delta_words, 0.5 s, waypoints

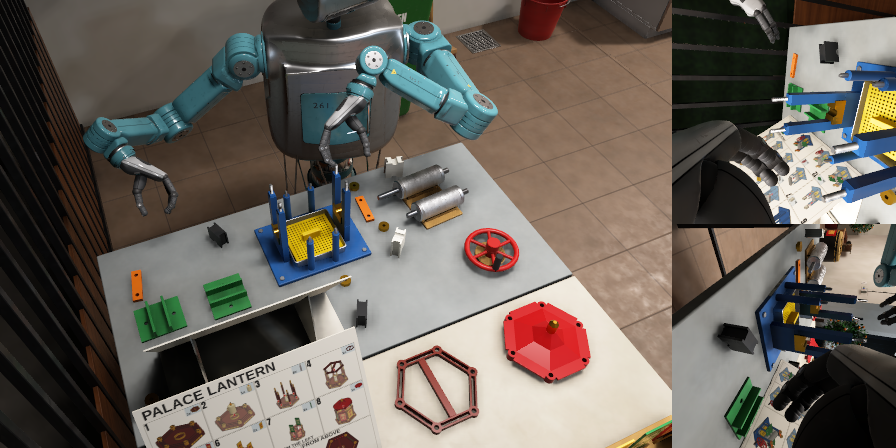R -454 1102 980, 12 64 -76, 99 1 16, 42, tips 15 19 124, 21 75 125, 4 75 126. L 26 962 1021, 26 74 -62, 95 -7 31, 73, tips 15 -3 124, 21 -90 126, 4 -91 125. Base. Camera 1246, 0 76 65, 100 0 0

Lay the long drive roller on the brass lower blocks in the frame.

R right 0 tipaway 0 close 1t500500500m500500500 L right 103 down 30 away 64 tipaway 22 cw 26 tipleft 4 open 1t500500500i500500500m500500500 B500500500
